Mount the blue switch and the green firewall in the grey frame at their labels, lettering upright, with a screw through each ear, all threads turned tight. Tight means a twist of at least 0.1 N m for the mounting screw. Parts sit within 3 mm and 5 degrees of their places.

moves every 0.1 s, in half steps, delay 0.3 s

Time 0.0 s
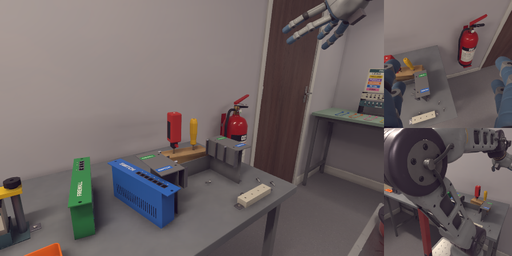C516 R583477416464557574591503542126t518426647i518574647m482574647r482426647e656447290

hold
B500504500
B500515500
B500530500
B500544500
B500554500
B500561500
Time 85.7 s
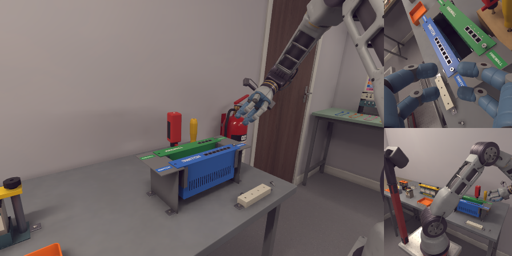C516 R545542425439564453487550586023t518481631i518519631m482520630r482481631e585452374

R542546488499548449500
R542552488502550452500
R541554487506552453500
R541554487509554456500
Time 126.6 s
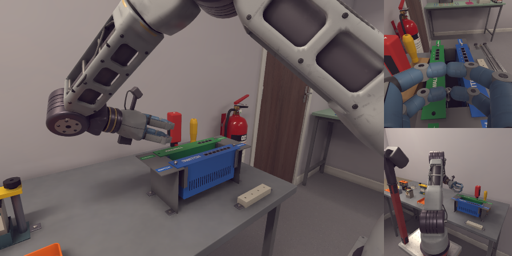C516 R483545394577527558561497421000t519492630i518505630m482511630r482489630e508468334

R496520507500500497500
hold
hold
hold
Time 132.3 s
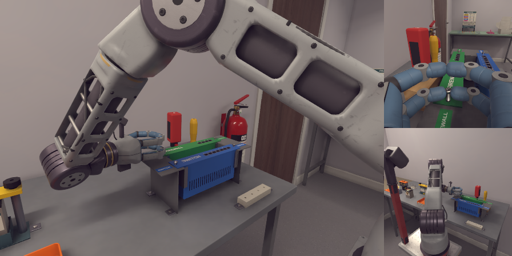C516 R477553397565504576576496435000t519492630i518505630m482511630r482489630e497481333

R499508499
R500506500
hold
hold
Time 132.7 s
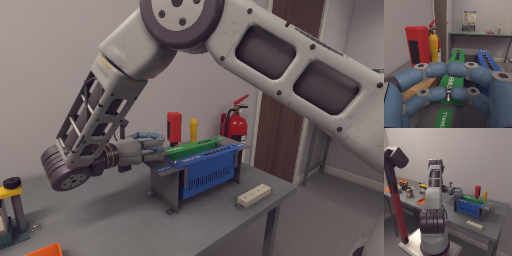C516 R477554398565504576576496435000t519492630i518505630m482511630r482489630e497482333

hold
Rt500500499i500499499m500498499r500502499
R500502500t500495500i500506500m500502499r500498499
Rt500490502i500513501m500507500r500493500
Rt500489501i500514501m500509500r500491500
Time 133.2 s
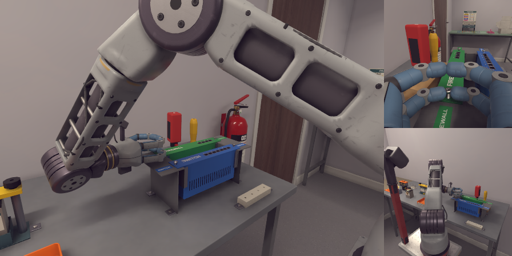C516 R477555398565504576576496435000t519492630i518505630m482511630r482489630e497482333

Rm500507501
Rt500497499
hold
R500498500
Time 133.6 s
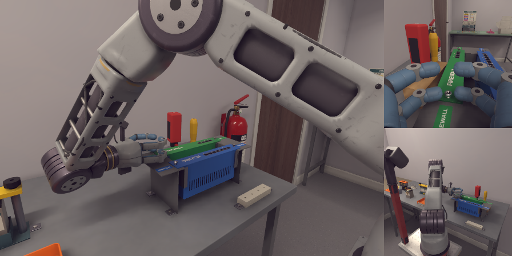C516 R477555398565504576576496435019t519482631i518517631m482517630r482483630e497483333

R497486497
R494472494
R491464494
R491466494
R496480496
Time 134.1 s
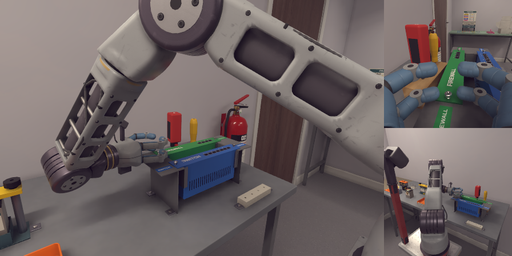C516 R477554398565504576576496435023t519480630i518520631m482519631r482480630e497482333

hold
hold
hold
Rt500494506i500506506m500507506r500494506
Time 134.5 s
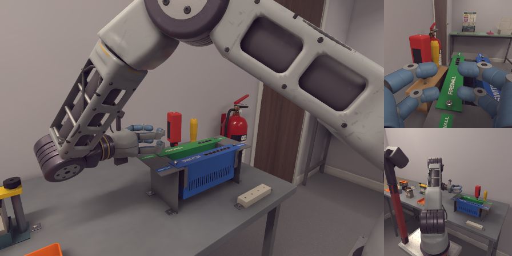C516 R475548396565504576576496435023t519480630i518520631m482519631r482480630e499479332

Rt500480514i500523515m500523515r500477515
Rt500460517i500542517m500542517r500458517
Rt500455510i500546509m500547509r500454509
Rr500467502
Rt500483498i500517498m500517498
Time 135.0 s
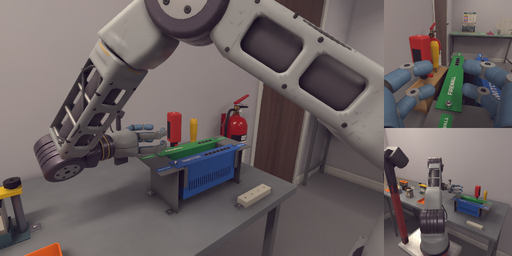C516 R476548396565504576576496435049t519468641i518533642m482532642r482467641e499479332

Ri500506499r500494499
hold
R500496500t500505500i500498500m500498500r500501500
R500478500500500503500t500509500i500495500m500494500r500505500
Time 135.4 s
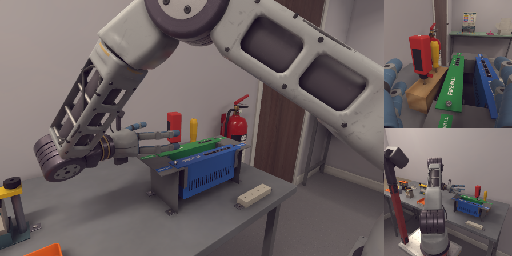C516 R476548396565504576576496435126t519428647i518573647m482573647r482427647e499479332

R501460504502500510500t500512500i500492500m500491500r500508500
R503456511510502530500t500510500i500490500m500490500r500510500
R505464518516506549500t500507500i500489500m500490500r500511500
R505474524521510565500t500505500i500489500m500490500r500511500
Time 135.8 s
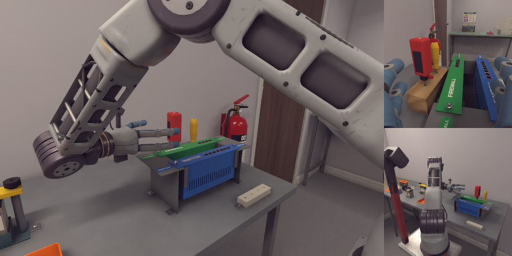C516 R476545396565505576576497435121t519433647i518570647m482570647r482430647e499478332

R508480527521512570500t500504500i500490500m500490500r500510500
R508484530522516572500t500504500i500490500m500489500r500511500
R508484527522520572500t500505500i500489500m500489500r500511500
R506488528521524570500t500506500i500490500m500489500r500511500
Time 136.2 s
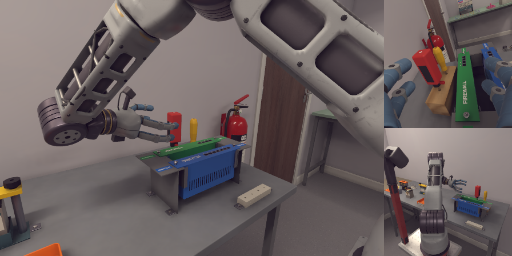C516 R476539400565520574567532433098t519443647i518557647m482558647r482443647e506469332

R508486527521528570500t500508500i500496500m500496500r500504500
R508486530520532569500t500508500i500496500m500496500r500504500
R508484530518534568500t500508500i500496500m500497500r500503500
R508486530515538565500t500498499i500494499m500494499r500506499
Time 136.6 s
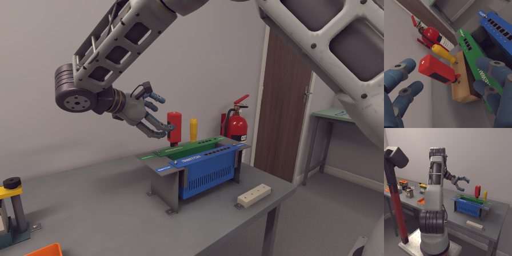C516 R478537406560541569530568433080t519449647i518545647m482545647r482455647e514461334

R509486528515540565500t500497500i500500499m500500499r500501500
R506486528512544562500t500499500i500499500m500499500r500501500
R509486528511548561500t500501500
R508486530510550559500t500505500i500493500m500494500r500506500
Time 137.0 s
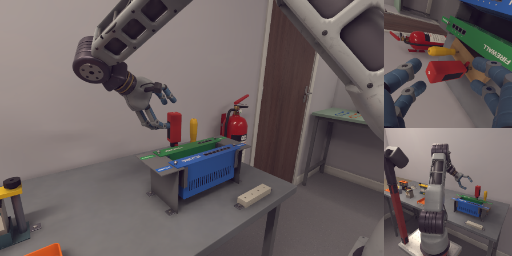C516 R479535412553560560478578442070t519455647i518541647m482541647r482460647e522456337

R509486528508552555500t500501500i500499500m500499500r500500499
R508486530505556552500t500504500i500501500m500501500r500499500
R508488530504558551500
R510488530502560549500
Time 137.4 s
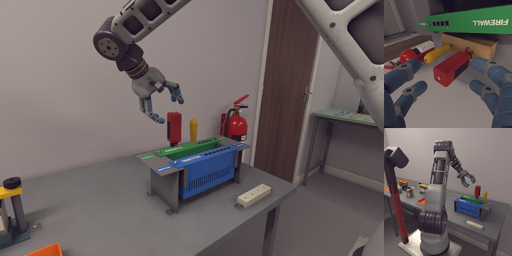C516 R480532417542576549430562465066t519456647i518538647m482539647r482461647e529452341

R509488528499562547500
R509486531497564544500
R508486530494564541500
R508488530492566537500
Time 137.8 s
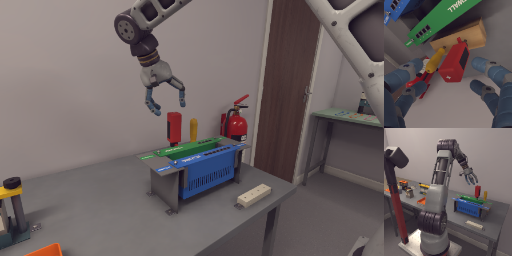C516 R482530423530588535405532502066t519459647i518540647m482541647r482459647e535450345

R509488528491568536500
R510490530488570533500
R510490530485568530500
R506504528482562524500
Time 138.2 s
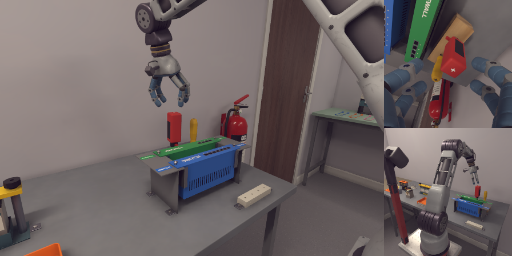C516 R483528428517596520412506546066t519459647i518541647m482541647r482459647e539450351

R506516523485552519500
R503530514490532510500
R503534506496514504500
R501524501
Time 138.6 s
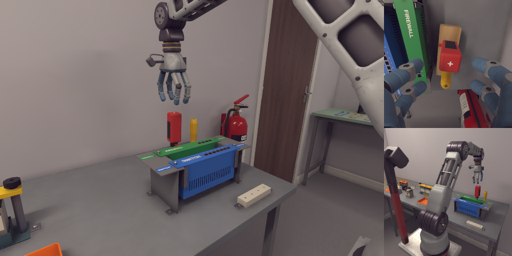C516 R484527434503600504442498582066t519459647i518541647m482541647r482459647e542452358

R500510500
hold
R500500500500500500500
R500502500
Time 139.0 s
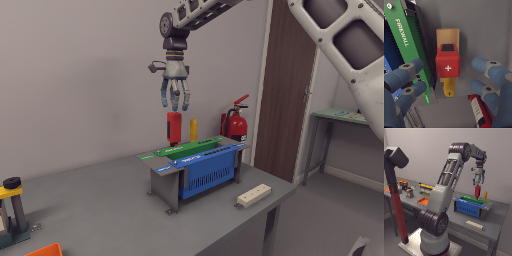C516 R485532435500600501451499587066t519459647i518541647m482541647r482459647e543454362

R500516500
R499534499
R500550500
R499560501
R501568501
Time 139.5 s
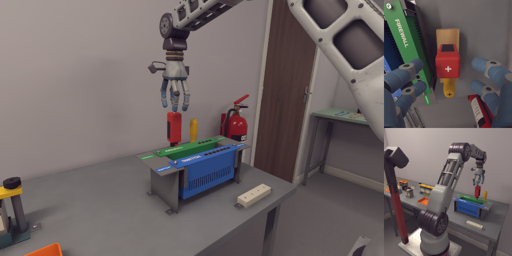C516 R484534435500600501451499587066t519459647i518541647m482541647r482459647e543454362

R500570500
R500564500
R500558500
R500542500
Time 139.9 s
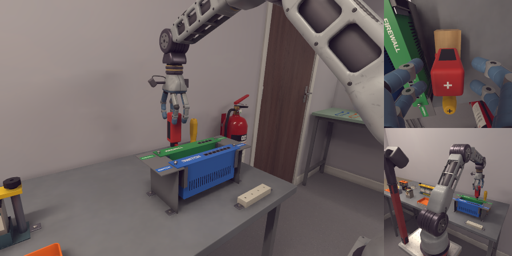C516 R484545435500600501451500587066t519459647i518541647m482541647r482459647e541457364

R500532500t500502500i500498500m500498500r500502500
R500526500t500505500i500495500m500495500r500505500
R499524501
R500514500t500505500i500495500m500495500r500505500
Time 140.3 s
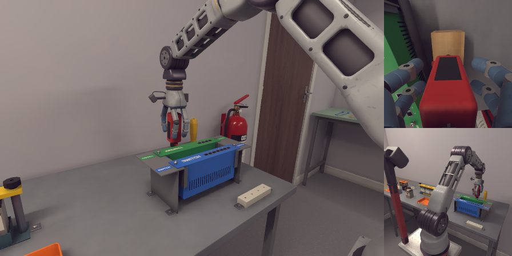C516 R484557435500600501451500587066t519459647i518541647m482541647r482459647e539459366

R500504500t500505500i500495500m500495500r500505500
Rt500505500i500495500m500495500r500505500
Rt500505500i500495500m500495500r500505500
Rt500505500i500495500m500495500r500505500
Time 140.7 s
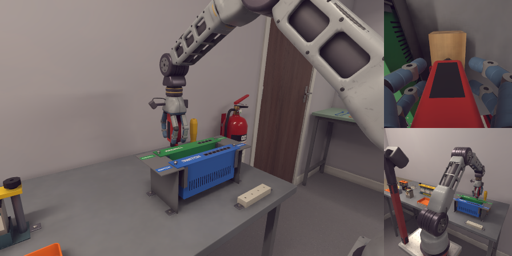C516 R484562435500600501451500587056t519464647i518536647m482536647r482464647e538461367

Rt500505500i500495500m500495500r500506500
Rt500505500i500495500m500495500r500506500
Rt500505500i500495500m500495500r500506500
Rt500504499i500494499m500494499r500506499
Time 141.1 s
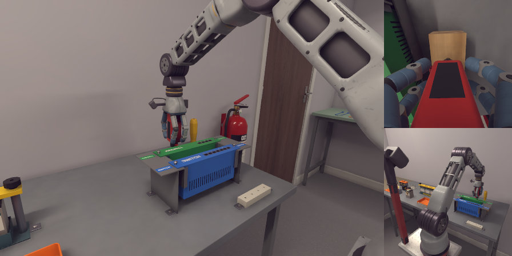C516 R484562435500600501451499587045t519470647i518531647m482531647r482469647e538461367

Rt500513496i500481494m500481494r500519494
Rt500522491i500469487m500469487r500531487
Rt500525490i500465485m500465485r500535484
Ri500466485m500466485
hold
R500496500
R500478500t499523491
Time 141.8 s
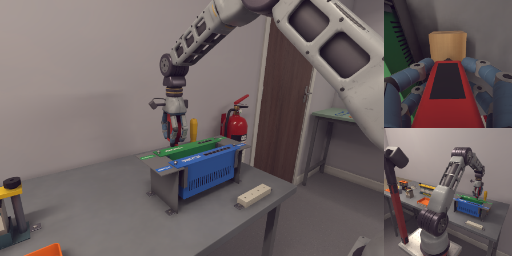C516 R484562435500600501451500587035t519475646i518526646m482526646r482474646e538461367

R500456500
R500430500
R500416500
R501410499
R500414500
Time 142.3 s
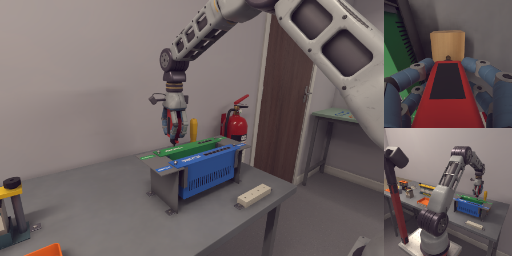C516 R484556435500600501451499587035t519475646i518526646m482526646r482475646e539460366

R500432500
R499450499
R500472497
hold
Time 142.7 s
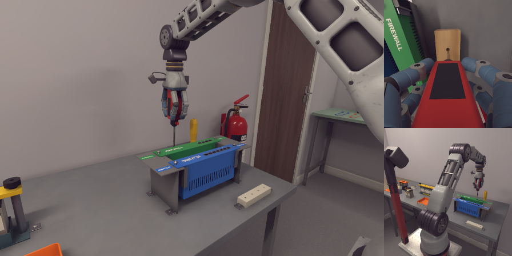C516 R484539435500600501451499587035t519475646i518526646m482526646r482475646e542456363

hold
hold
hold
R495492485
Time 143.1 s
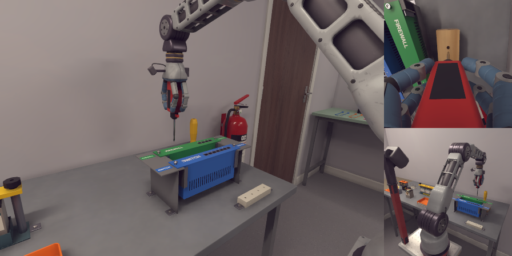C516 R484534435500600501451499587035t519475646i518526646m482526646r482475646e542454362

R492486465
R488480441
R485480424
R479476410
R480476408
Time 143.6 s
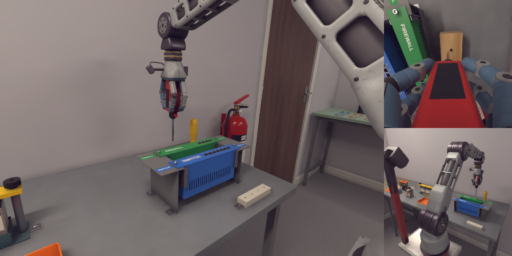C516 R483533430500600501451499587035t519475646i518526646m482526646r482475646e543453359

R483478417
R485482430
R486484437497500500500
R488484441
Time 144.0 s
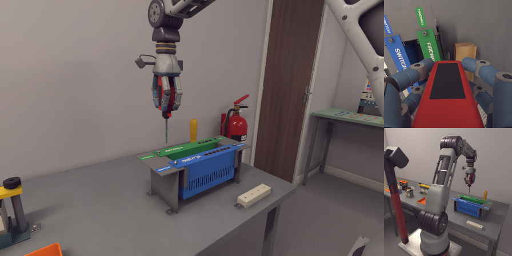C516 R479529412500600501451499587035t519475646i518526646m482526646r482475646e545446348

R489490454
R492496468
R498502484
R500500494
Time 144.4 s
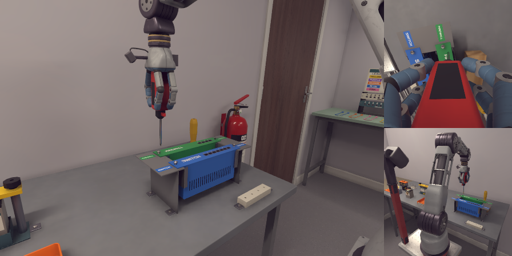C516 R477526399500600500451500587035t519475646i518526646m482526646r482475646e547442341

hold
hold
R500498500
R500508500
R500518500
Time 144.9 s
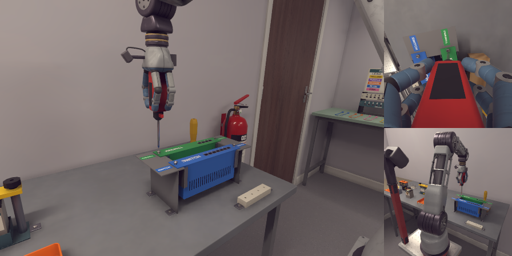C516 R476526396500600500451500587035t519475646i518526646m482526646r482475646e548441339

R500520500
R500516500
R500514500
R500516500
hold
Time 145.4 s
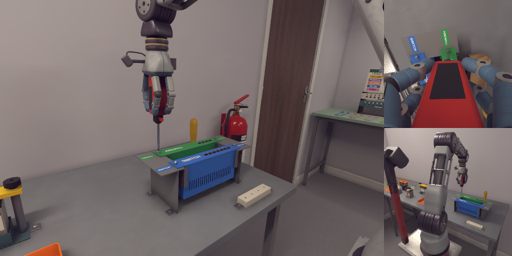C516 R476529396500600500451500587035t519475646i518526646m482526646r482474646e547441339

R500514500
hold
hold
hold
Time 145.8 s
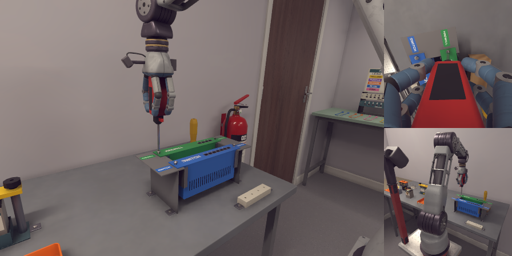C516 R476529396500600500451500587035t519475646i518526646m482526646r482475646e547441339

hold
hold
hold
R500514500
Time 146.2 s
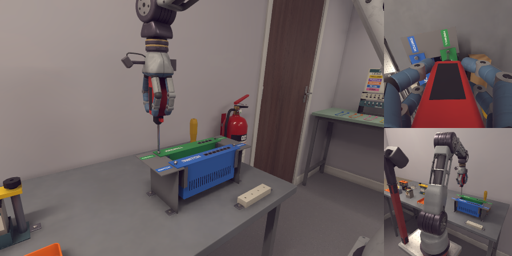C516 R476529396500600500451500587035t519475646i518526646m482526646r482475646e547441339

hold
hold
hold
hold
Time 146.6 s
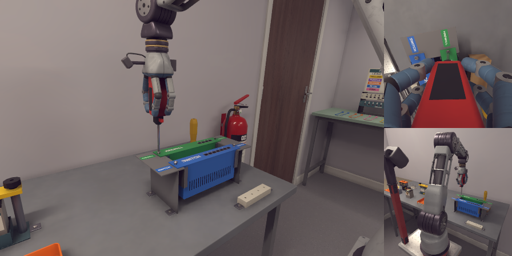C516 R476529396500600500451500587035t519475646i518526646m482526646r482475646e547441339

R500514500
hold
hold
hold
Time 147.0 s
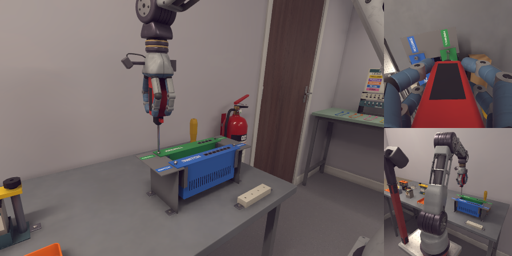C516 R476530396500600500451500587035t519475646i518526646m482526646r482475646e547442339

R500514500
hold
hold
hold
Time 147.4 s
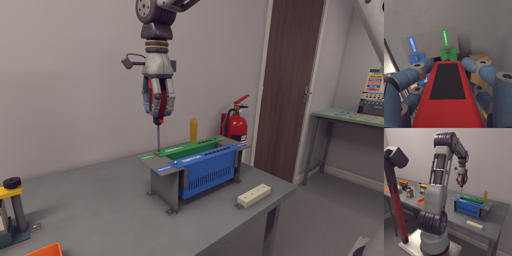C516 R476530396500600500451500587035t519475646i518526646m482526646r482475646e547442339

hold
R500512500
Rm499467486r499533486
R500514500
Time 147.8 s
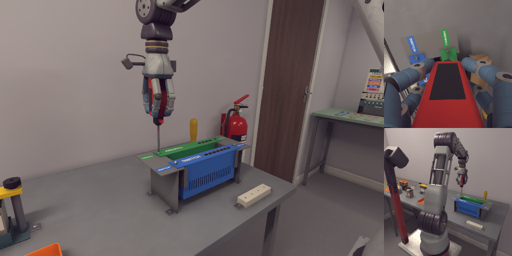C516 R476530396500600500451500587035t519475646i518526646m482526646r482475646e547442339

hold
hold
Ri499468486
hold
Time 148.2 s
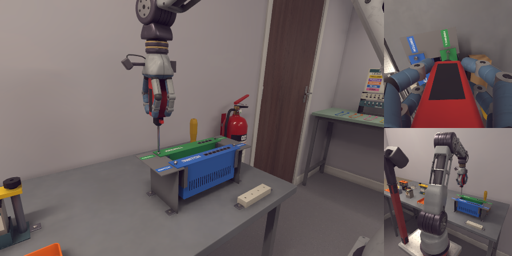C516 R476530396500600500451500587035t518474646i518526646m482526646r482475646e547442339

Rt500525490i499469487m499466486
hold
hold
hold
